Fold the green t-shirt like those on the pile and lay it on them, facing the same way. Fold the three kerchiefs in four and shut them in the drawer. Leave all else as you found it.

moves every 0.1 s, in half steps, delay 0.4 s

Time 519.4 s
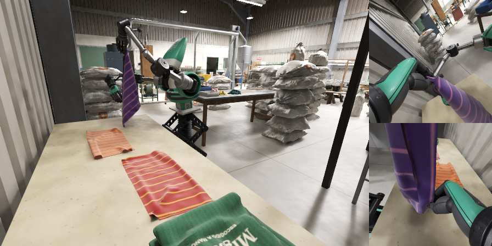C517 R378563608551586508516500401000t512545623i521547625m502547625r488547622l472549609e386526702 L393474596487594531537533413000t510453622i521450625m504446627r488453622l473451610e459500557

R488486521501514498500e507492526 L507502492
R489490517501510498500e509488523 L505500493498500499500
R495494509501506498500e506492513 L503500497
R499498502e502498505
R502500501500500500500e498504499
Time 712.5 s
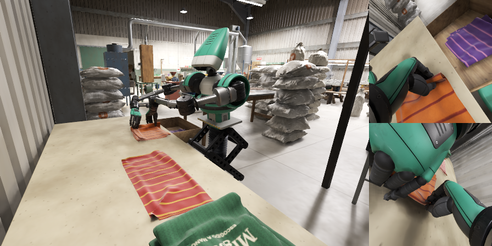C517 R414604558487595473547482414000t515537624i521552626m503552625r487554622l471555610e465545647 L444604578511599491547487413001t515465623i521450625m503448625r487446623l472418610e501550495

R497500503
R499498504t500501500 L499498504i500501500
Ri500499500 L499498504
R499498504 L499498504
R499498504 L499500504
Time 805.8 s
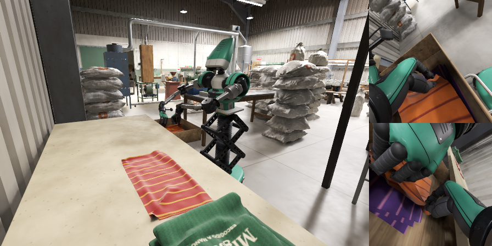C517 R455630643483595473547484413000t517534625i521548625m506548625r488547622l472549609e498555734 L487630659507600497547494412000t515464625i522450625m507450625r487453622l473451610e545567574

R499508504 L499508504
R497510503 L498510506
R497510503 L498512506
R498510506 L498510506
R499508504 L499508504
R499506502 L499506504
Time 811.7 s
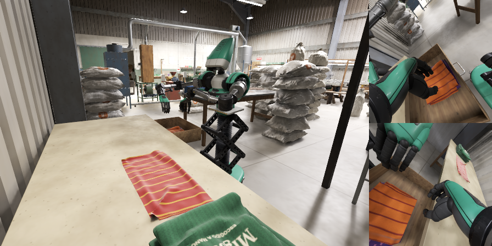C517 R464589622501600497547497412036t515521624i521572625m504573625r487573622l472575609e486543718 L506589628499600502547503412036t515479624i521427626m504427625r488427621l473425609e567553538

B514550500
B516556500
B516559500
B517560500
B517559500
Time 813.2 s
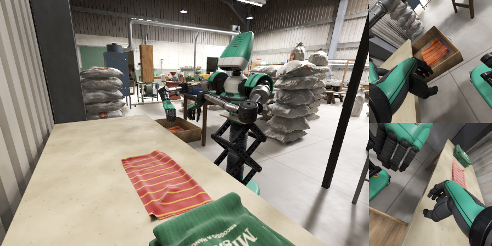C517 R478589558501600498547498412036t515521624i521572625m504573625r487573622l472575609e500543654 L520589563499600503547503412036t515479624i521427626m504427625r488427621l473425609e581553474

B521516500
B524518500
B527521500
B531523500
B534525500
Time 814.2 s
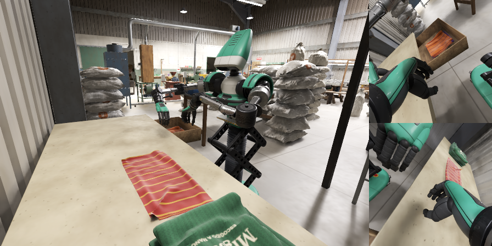C517 R466589533501600497547497412036t515521624i521572625m504573625r487573622l472575609e487543626 L508589538499600502547503412036t515479624i521427626m504427625r488427621l473425609e568553446

B540531500
B540530500
B539529500
B537528500
B534527500
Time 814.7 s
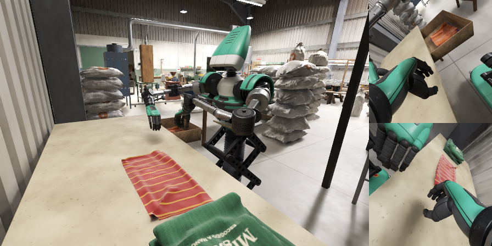C517 R455589508501600498547497412036t515521624i521572625m504573625r487573622l472575609e475543601 L497589513499600502547503412036t515479624i521427626m504427625r488427621l473425609e557553421

B532525500
B529522500
B526520500
B522517500
B519514499
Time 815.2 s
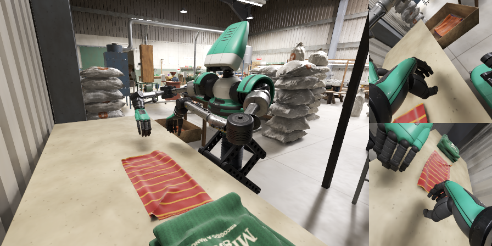C517 R444589485501600498547497412036t515521624i521572625m504573625r487573622l472575609e465543579 L486589490499600503547503412036t515479624i521427626m504427625r488427621l473425609e546553399

B514511500
B510508500
B505504500
hold
hold
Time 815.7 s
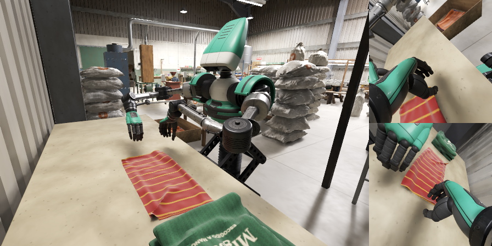C517 R438589472501600498547497412036t515521624i521572625m504573625r487573622l472575609e460543568 L480589477499600503547503412036t515479624i521427626m504427625r488427621l473425609e541553388

R507498488t500497500i500502500m500502500r500503500l500502500 L504498489t500502500i500498500m500498500r500498500l500498500
R510498468t500492500i500508500m500508500r500508500l500508500 L504500472t500508500i500492500m500492500r500492500l500492500
R515500450t500487500i500513500m500513500r500513500l500513500 L508500456t500513500i500487500m500487500r500487500l500487500
R518500442t500486500i500514500m500514500r500514500l500514499 L511498449t500514500i500486500m500486500r500486500l500487499
R523498434 L511498442t500510500
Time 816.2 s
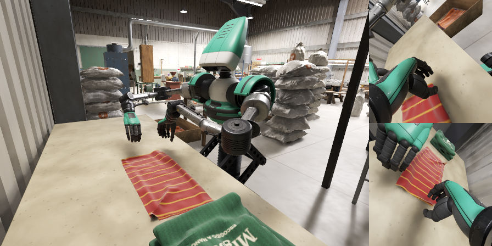C517 R437589469501600497547497412036t515521624i521572625m504573625r487573622l472575609e458544564 L479589474499600502547503412036t515479624i521427626m504427625r488427621l473425609e540553384

R525496428 L512498440
R526498426 L515498439
R526498426l500499500 L515500437
R528498427 L515500439
R530500428 L516500442
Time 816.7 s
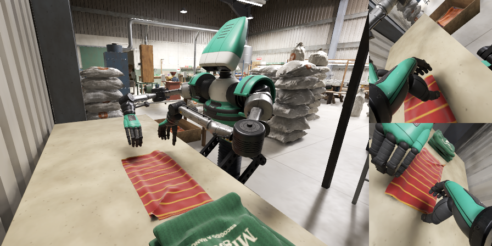C517 R441589454501600498547497412068t515506624i521588625m504589625r487589622l472592608e455544551 L481589461499600503547503412068t515495624i521411626m504411625r488411622l472409608e551552378

R529502430l501499501 L517502444
R529506430 L518508447498500499500
R531514430 L516514446e542486490
R530522432l500501500 L515520448
R528526438 L515522454
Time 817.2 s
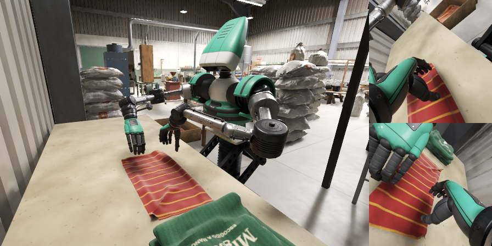C517 R449589434501600498547498412070t515504624i521589625m504589625r487590622l472591608e455545533 L485589444499600503547503412070t515496624i521411626m504411625r488411621l472409608e565550373

R525526445 L515522461
R521520457 L512518468
R516514470 L509514478
R508508484 L504508489
hold
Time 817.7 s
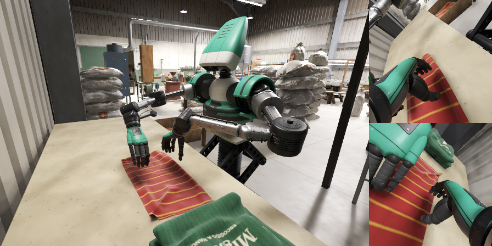C517 R456594417501600498547498412070t515504624i521589625m504589625r487590622l473590609e458546520 L489593432499600502547503412070t515496624i521411626m504411625r488411621l472409608e573548371

hold
hold
R502506501 L502506501
R502512501 L502512501
R502518501 L500518500
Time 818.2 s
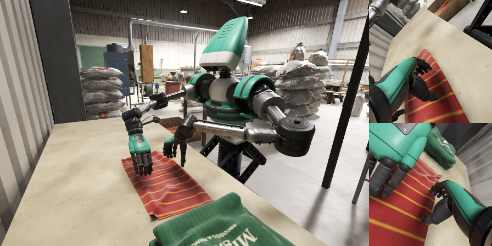C517 R459597410501600498547498412070t515504624i521589625m504589625r487590622l473590609e461547513 L491596427499600502547502412070t515496624i521411626m504411625r488411621l472409608e577548371

R503524499 L500524500
R503530499 L500528500
R503530499 L500530500
R504528500 L499528502
R504526501 L499524502
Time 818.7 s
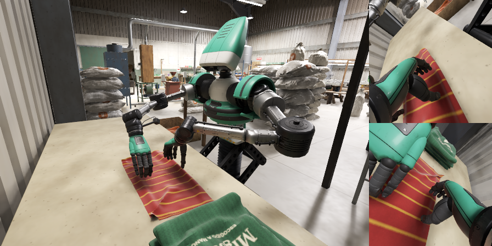C517 R459600410501600498547497412070t515504624i521589625m504589625r487590622l473590609e461549513 L491600427499600502547502412070t515496624i521411626m504411625r488411621l472409608e578549371

R502520501 L500520500
R500514500 L502516501
R500508500 L502508501
hold
hold
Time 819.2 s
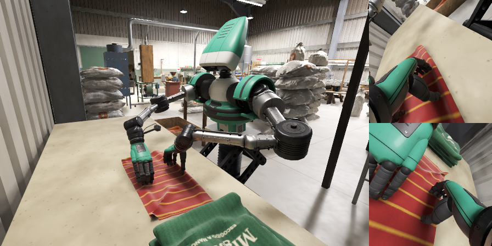C517 R460608410501600498547497412070t515504624i521589625m504589625r487590622l473590609e462552512 L491607427499600502547502412070t515496624i521411626m504411625r488411621l472409608e577551372

Rt500503500i500497500m500497500r500497500l500498500 Lt500496500i500502500m500503500r500503500l500506501
Rt500506500i500495500m500495500r500495500l500495500 Lt500494500i500504500m500505500r500505500l500508501
Ri500495500m500495500l499496500 L500504500r500505500l500507501
Rt500506500i500495500m500495500r500495500l499500499 Lt501494500i500504500m500505500r500505500l500505500
Rt500506500i500495500m500495500r500495500l499503498 Lt501494500i500504500m500505500r500505500l500505500
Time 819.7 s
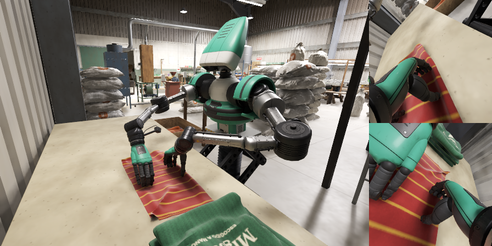C517 R460609409501600498547498412070t515504624i521588625m504589625r487589622l473589609e463552512 L491608427499600502547502412069t515496624i521411626m504411625r488411621l473410609e577552372

Ri500495500m500495500r500495500 Lt501494500i500504500m500505500r500505500
Rt500506500i500495500m500495500r500495500l499508498 Lt501494500i500504500m500505500r500505500l500504500
Rt501506500i500495500m500495500r500495500 Lt500494500i500505500m500505500r500505500l500505500
Rt501506500i500495500m500495500r500495500 Lt500494500m500505500r500505500
Rt501506500i500495500m500495500r500495500 Lt500494500i500505500m500505500r500505500l500505500
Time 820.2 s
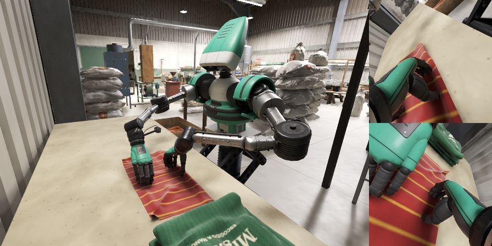C517 R460609410500600498547498412059t515507624i521581625m504581625r487582622l473582611e463552512 L491608427499600501547502412060t515493624i521416626m504418625r488419621l473420609e577552372

Rt500506500i500495500m500495500r500495500 Lt501494501i501505500m500505500r500505500l500505500
Rt500506500i500495500m500495500r500495500 Lt501494501i501505500m500505500r500505500l500505500
Rt500506500i500495500m500495500r500495500 Lt501494500i500505500m500505500r500505500l500505500
Ri500495500m500495500r500495500 Lt501494500i500506500m500505500r500505500l500505500
Rt501505500i500495500m500495500r500495500 Lt501494500i500506500m500505500r500505500l500505500
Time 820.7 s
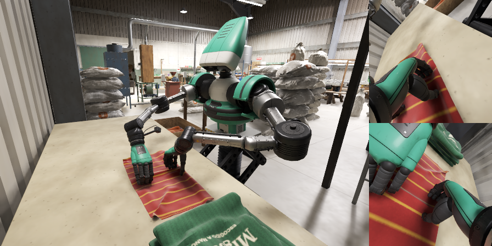C517 R460609409500600498547498412046t515512624i521572625m504573625r487573622l472590609e463552512 L491608427499600502547502412048t514488624i521423626m504427625r488427622l472428609e577552372

Rt501505500i500495500m500495500r500495500 Lt501494500i500506500m500505500r500505500l500505500
Rt501505500i500494500m500495500r500494500 Lt501493500i500506500m500505500r500505500l500505500
Rt500505500i500494500m500495500r500494500 Lt501493500i500506500m499505500r500505500l500505500
Rt500505500i500494499m500495500r500494500 Lt500492500i500506500m499505500r500505500l500505500
Rt500505500i500493499m500495500r500494500 Lt500492500i500507500m500505500r500505500l500506500
